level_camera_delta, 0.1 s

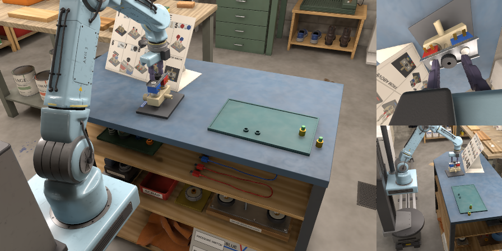R -123 540 1072, 0 100 -1, -55 -1 -83, 40. Base. Camera 675, -2 59 81, 100 3 0

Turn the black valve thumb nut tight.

R491500502500443500500
